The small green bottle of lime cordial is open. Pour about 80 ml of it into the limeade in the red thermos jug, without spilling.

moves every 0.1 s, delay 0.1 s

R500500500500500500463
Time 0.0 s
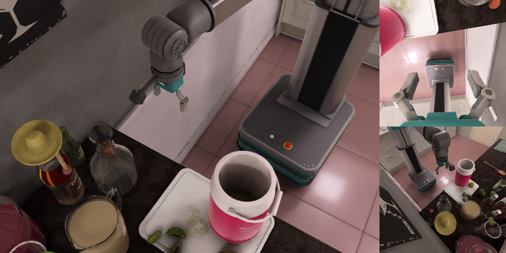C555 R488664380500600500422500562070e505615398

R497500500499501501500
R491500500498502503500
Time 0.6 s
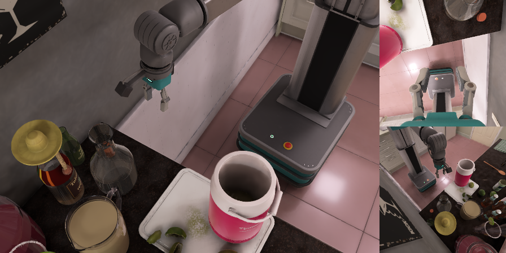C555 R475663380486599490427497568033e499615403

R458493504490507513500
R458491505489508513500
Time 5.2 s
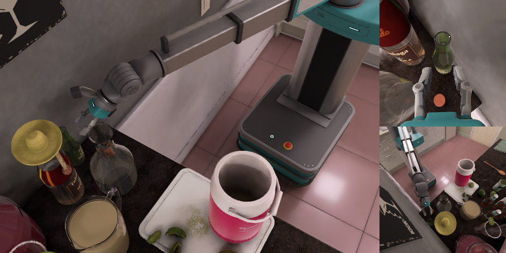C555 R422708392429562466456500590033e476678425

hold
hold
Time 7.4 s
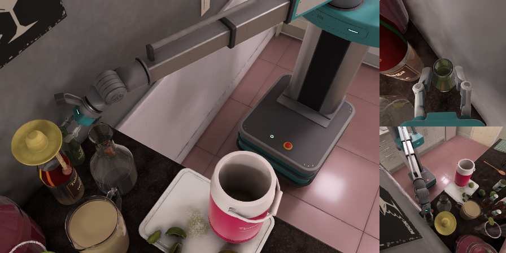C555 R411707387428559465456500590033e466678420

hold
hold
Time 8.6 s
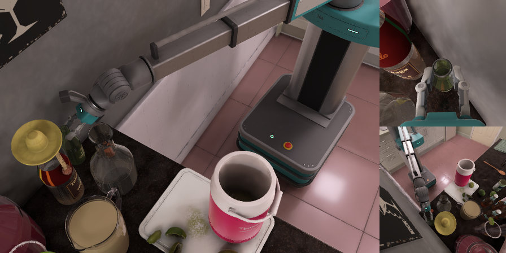C555 R414706388427556460452500588027e470678423

R512497503500490501500
R513498502500489501500
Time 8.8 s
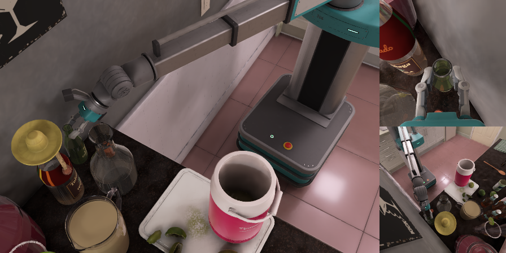C555 R416705389430555455446500584027e471678426

R511500501501490499500
R508502500501491498500
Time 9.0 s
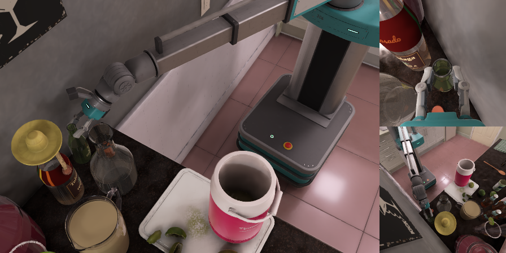C555 R419706389434556450440500580027e472678428

R505503499501494498500
R502503499501496499500
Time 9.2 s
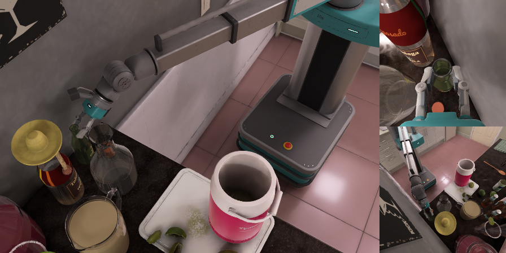C555 R420706389438558447436500577027e471678429

R499503498502498499500
R498503499502500498500
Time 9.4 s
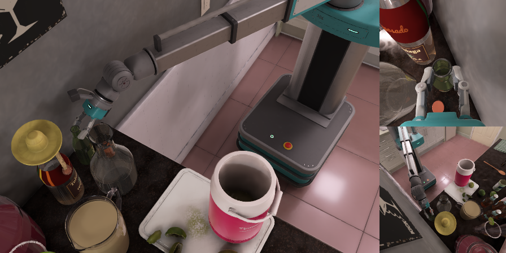C555 R420707388439559447434500575027e470678429

hold
R500500500
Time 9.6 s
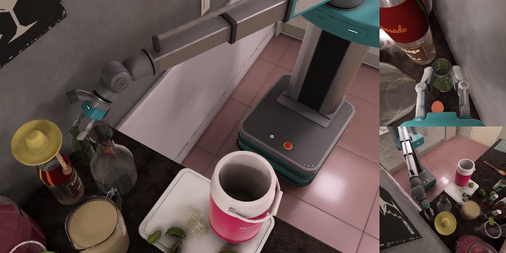C555 R420707388439559447434500575027e470678428

hold
hold
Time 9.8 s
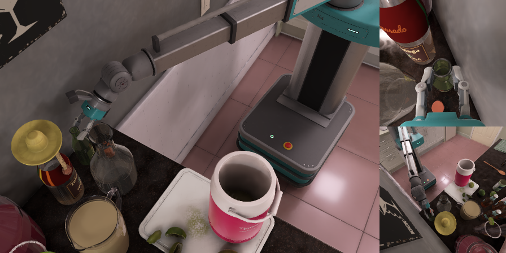C555 R419707388439560448434500576027e470678428

R500501500500500500539
hold
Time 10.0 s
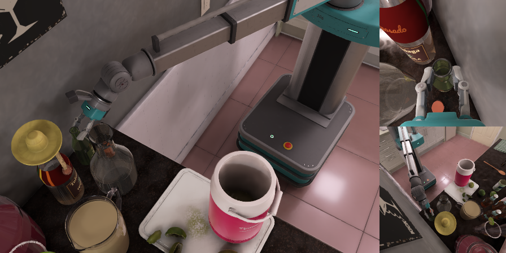C555 R419707388439560448434500576028e470678428

hold
hold
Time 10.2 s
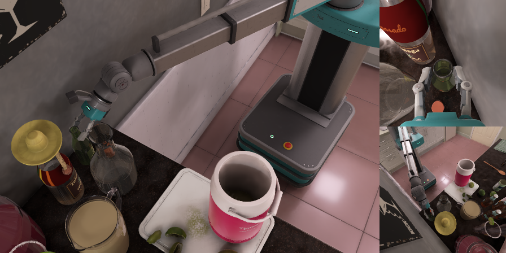C555 R419708388439560448434500576040e469678428

hold
hold
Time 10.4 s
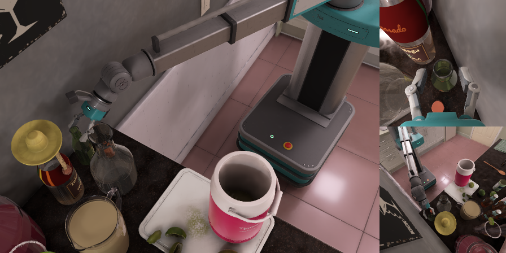C555 R419708388439560448434500576056e469678428

hold
hold
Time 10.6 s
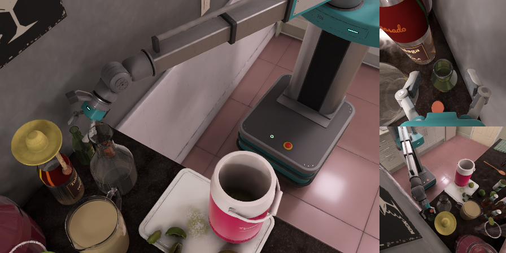C555 R419708388439560448434500576066e469678428

hold
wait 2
R498500498
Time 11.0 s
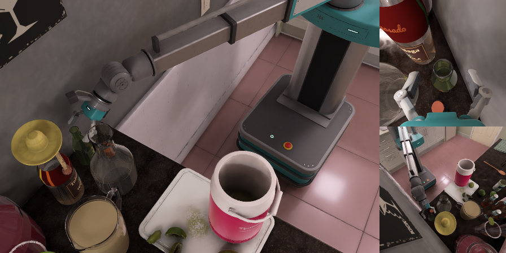C555 R419708388439560448434500576066e469678428

R495501496501500499500
R495502495
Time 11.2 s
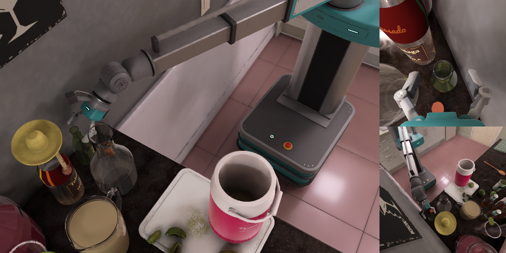C555 R418708387440560448434500576066e468678427

R496502496501500499500
R498501498
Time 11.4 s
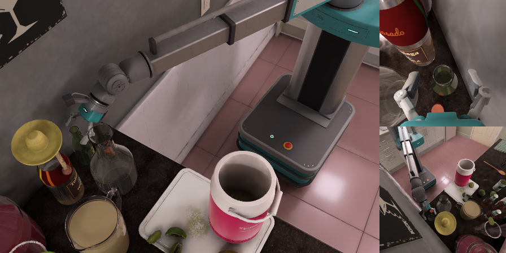C555 R417708386440561448434500576066e467678426

hold
hold
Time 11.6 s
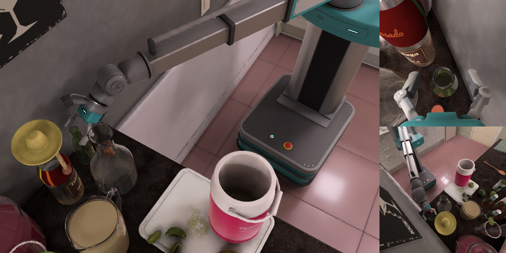C555 R417708386440562449434500576066e467678426

hold
R500504500e499504500
R500512500e499512500
R500521500e499519500
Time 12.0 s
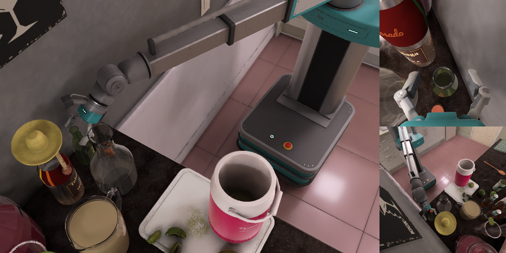C555 R417710386440562448434500575066e467681426

R500526500e498522499
R500528500e498522499
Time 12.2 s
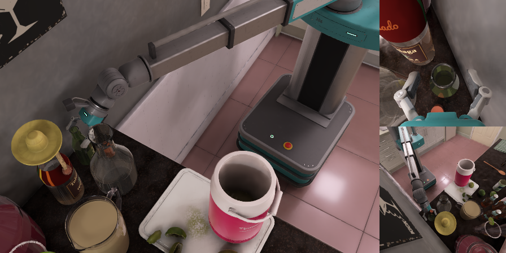C555 R417715386441562449434500575066e467686426

R500527500e498522499
R500525500e499522500
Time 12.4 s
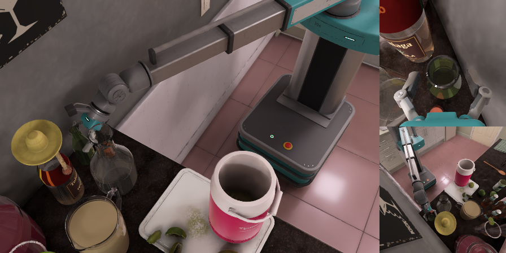C555 R417720386441563449434500575066e466691425

R500520500e501522501
R500512500e501515502
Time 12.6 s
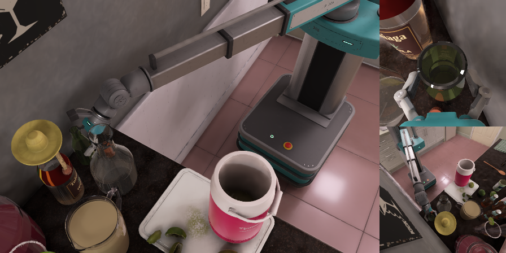C555 R417725386441563449434500575066e467696426

hold
R500499501
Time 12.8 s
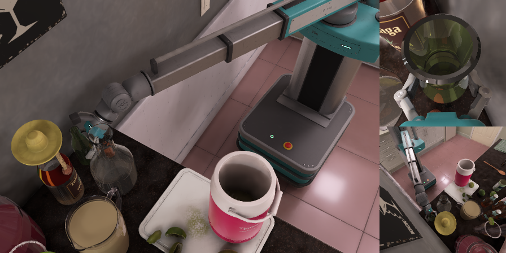C555 R417728386440561448434500575066e467697426

hold
hold
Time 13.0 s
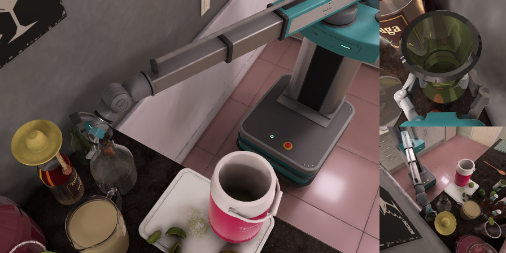C555 R417727386440561448434500575066e467697426

R500500500500500500460
R500500500500500500460
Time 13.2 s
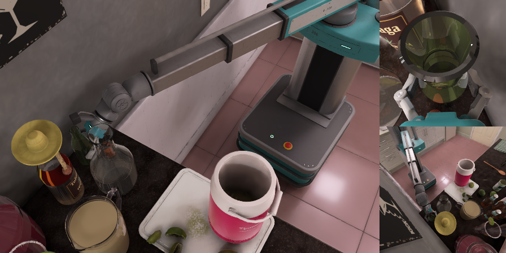C555 R417727386440562448434500575066e467697426

R499500499500500500460
R499500499500500500460
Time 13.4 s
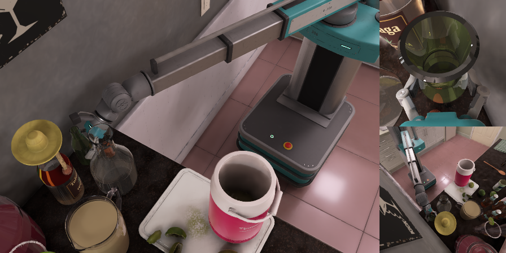C555 R417727386440562449434500575056e466697426

R500500500500500500460
R500500500500500500490
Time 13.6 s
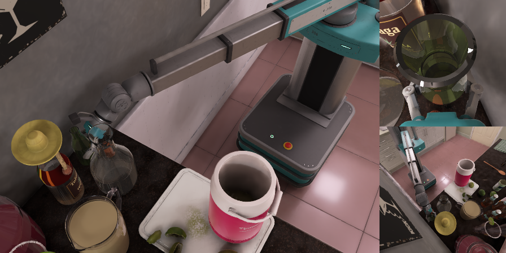C555 R417727386440562449434500576052e466697426

R500500500500500500490
R500500500500500500490
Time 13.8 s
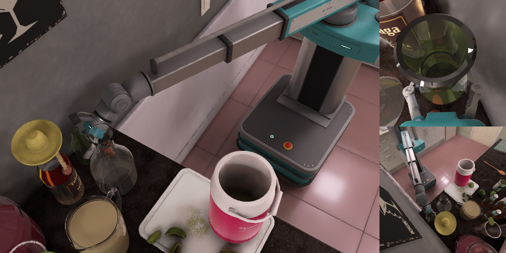C555 R417727386440562449434500576052e466697426

hold
hold
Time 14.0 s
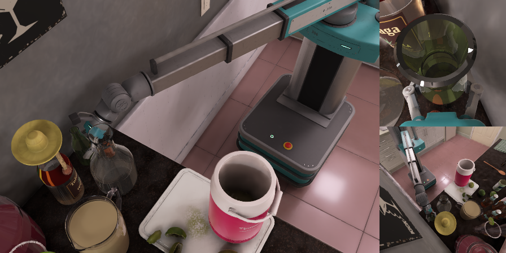C555 R417727386440562449434500576052e466697426

R500499500
R500495500e500495500
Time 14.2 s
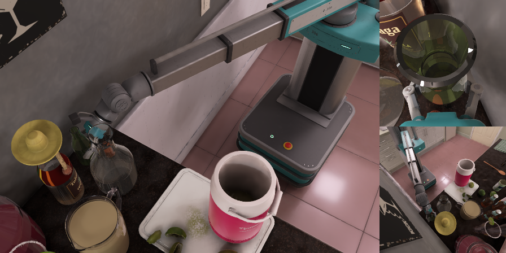C555 R417727386440562449434500576052e466697426

R500488500e500488500
R501481501e500482500
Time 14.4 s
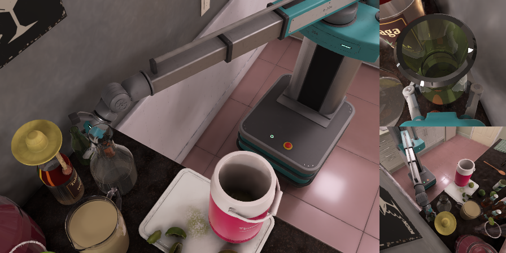C555 R417725386440562449434500576052e466695426

R501476501e501480501
R500472500e502478502
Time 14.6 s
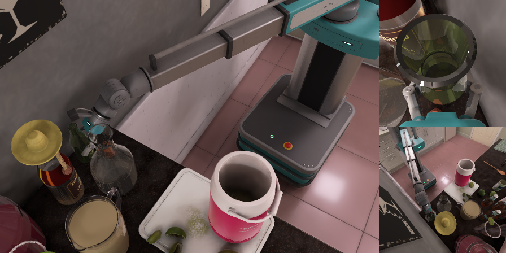C555 R417720386440561448434500576052e466690426

R500471500e501478502
R501472501e501478502
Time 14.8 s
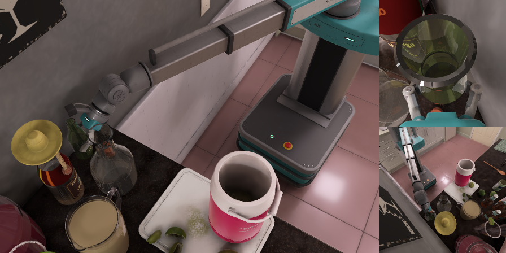C555 R417715386440560448434500575052e467685426

R501473501e501478501
R500474500e500478501
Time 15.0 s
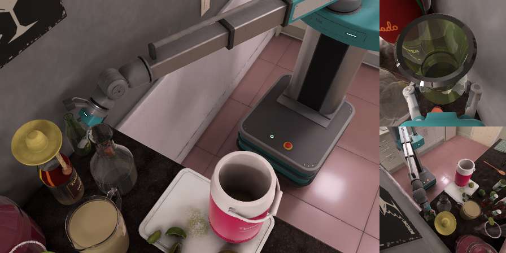C555 R417710386439560448434500575052e467680426

R500474500e500479500
R501473500e501478501
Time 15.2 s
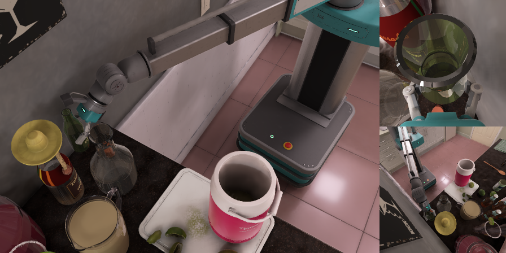C555 R417705386440560448434500576052e467675426

R501474501e501478501
R501474501e500478501
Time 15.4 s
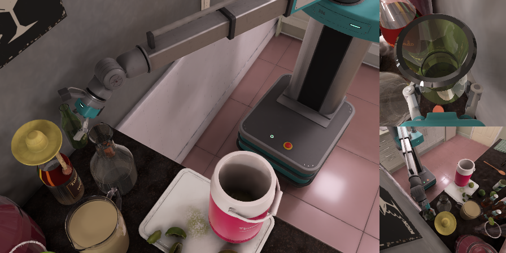C555 R417700386439560448434500576052e467670426

R500473501e500478501
R500474500e500478500
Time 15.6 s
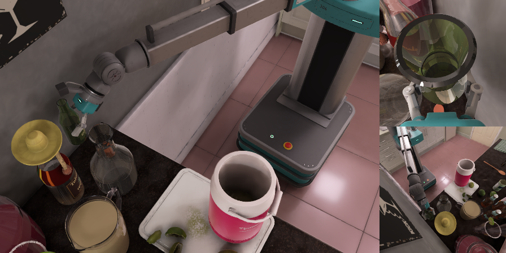C555 R417695386439560448434500576052e467665426

R500474500e500478500
R501474500e500478501
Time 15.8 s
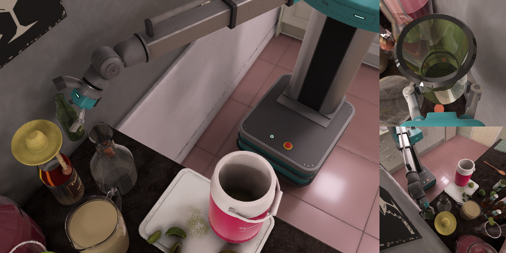C555 R417690386440560448434500576052e467660426

R501475501e500479501
R501479501e499478499
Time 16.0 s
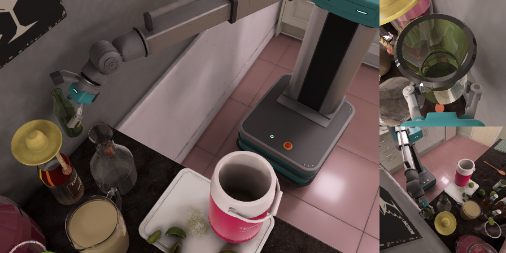C555 R417685386440560448434500575052e467655426

R500485500e498484499
R500493500
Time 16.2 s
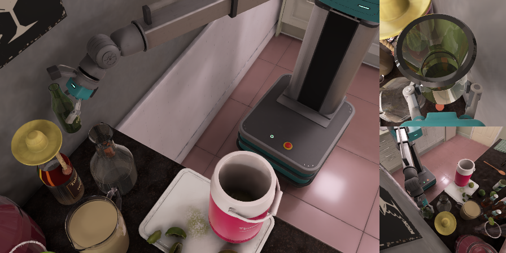C555 R417681386440562449434500576052e466651426

hold
hold
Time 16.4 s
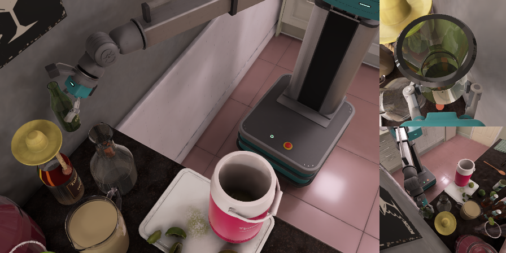C555 R417681386440562449434500576052e466651426

hold
R504499505
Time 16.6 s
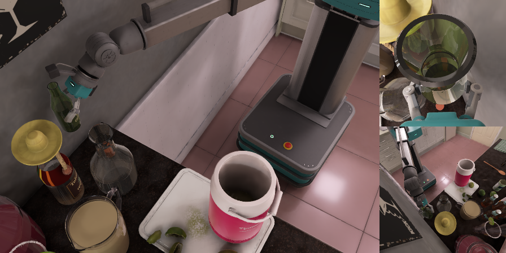C555 R417681386440562449434500576052e466651426

R509499510
R518498519
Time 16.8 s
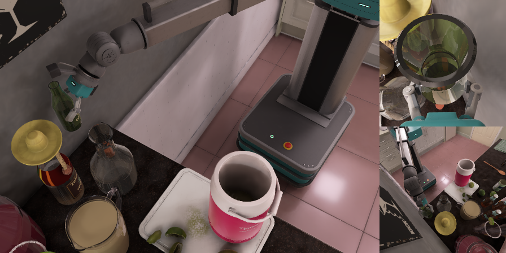C555 R418681388440562448434500575052e468651428

R526498526
R536499526
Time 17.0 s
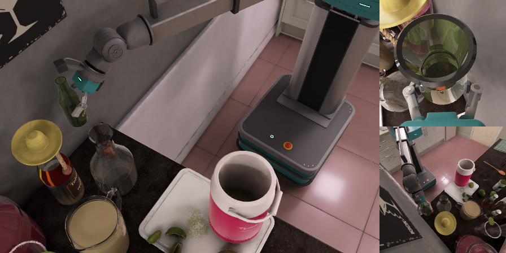C555 R424681393440562448434500576052e474651433

R544500519
R550500506500499500500
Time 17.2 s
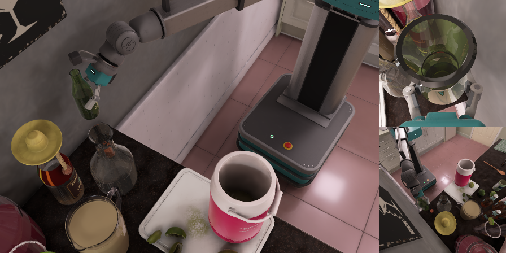C555 R433681398440562449434500575052e483651437

R552500494500497500500
R551500485500496500500
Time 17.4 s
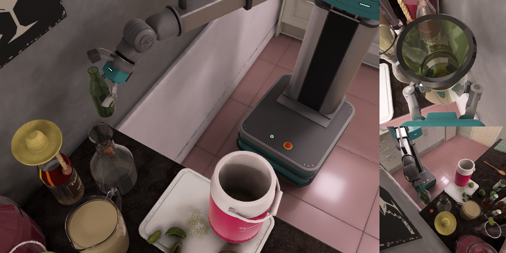C555 R445681397441562447433500574052e493651437

R549500480500495500500
R547500477500493500500
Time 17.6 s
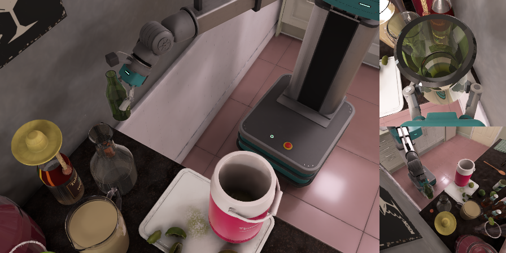C555 R456681392443562445430499572052e503651435

R546500475500492500500
R546500473499492500500
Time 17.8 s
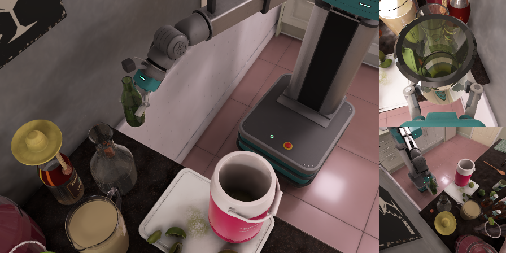C555 R466681387447562442426499568052e511651432

R545499470499492500500
R543499469500491500500
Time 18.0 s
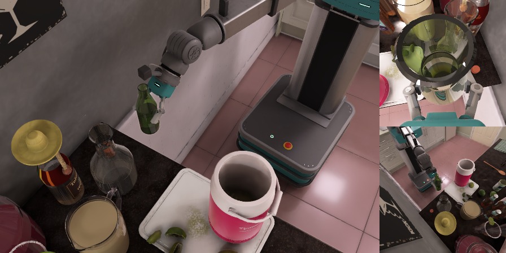C555 R476681380450561439422500563052e518651428

R540500469502491501500
R533501474505493505500
